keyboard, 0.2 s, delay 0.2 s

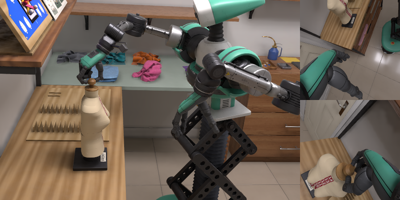R -202 560 1365, -5 100 7, -82 0 -57, 16, tips 17 24 106, 18 67 107, 6 44 73, -10 40 65, -21 39 59. L 181 548 1010, 31 93 -18, 80 -36 -48, 96, tips 15 12 123, 21 -106 124, 4 -106 125, -13 -107 122, -28 -104 102. Base. Camera 910, 2 41 91, 100 -6 0

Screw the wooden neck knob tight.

R> f1 s3 index -1 1 0
